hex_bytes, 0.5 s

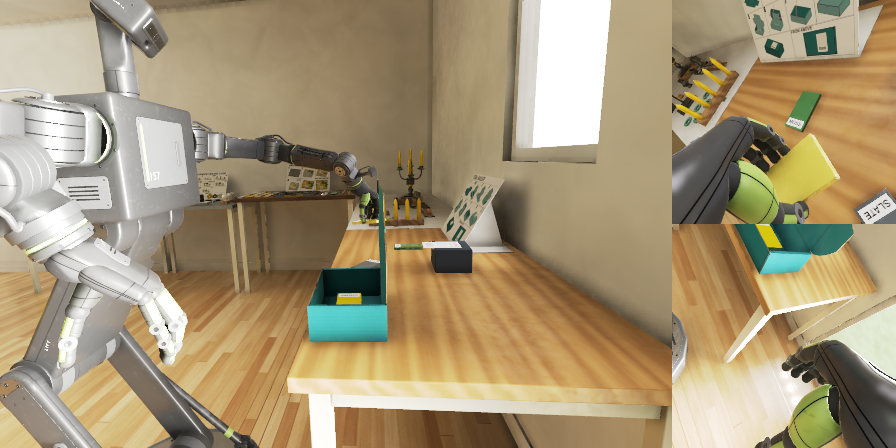R -263 209 375, -17 98 -8, 86 19 47, 83, tips 15 -3 125, 21 96 126, 4 96 125, -13 96 122, -27 97 106. L 111 213 1225, 0 100 0, -68 0 -73, 53, tips 16 -12 124, 22 -80 126, 4 -80 125, -13 -76 122, -27 -75 109. Base. Camera 360, -1 18 98, 100 4 0

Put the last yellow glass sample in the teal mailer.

80080080080080080021D800800800800800800800800800800800800800800800924D8264E7FA7F6A929AF800800800800800800800800800800800800800800800800800800
